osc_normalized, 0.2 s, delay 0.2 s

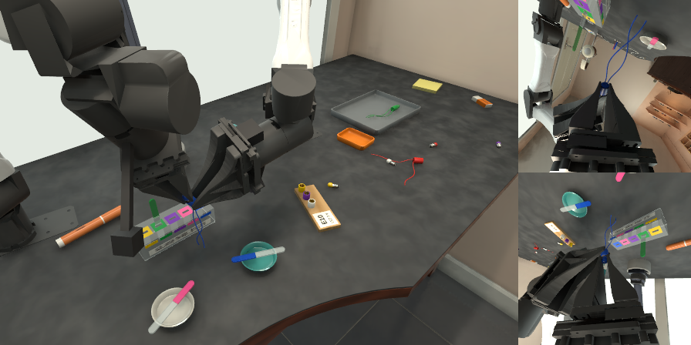R 283 -50 144, -25 44 -86, -42 -85 -31, 9. L 276 -31 121, 0 -98 -20, 97 5 -24, 13. Camera 623 -146 447, -66 43 -61, 54 84 0

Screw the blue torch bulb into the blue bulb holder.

[-0.001, -0.003, 0.001, -0.150, 0.273, -0.522, 0.90, 0.000, -0.001, 0.002, 0.000, 0.000, 0.000, 0.92]
